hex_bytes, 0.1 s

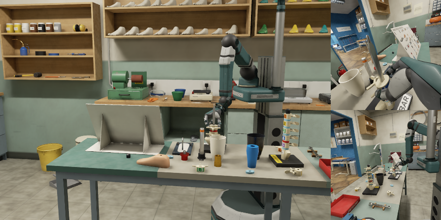R 269 409 1713, 7 60 -80, -100 2 -7, 25, tips 16 17 124, 15 72 126, 7 43 67. Base. Camera 546, 0 18 98, 100 0 0

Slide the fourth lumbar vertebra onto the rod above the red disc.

800800800800800800E377F27E28057F3819801800800800800800800
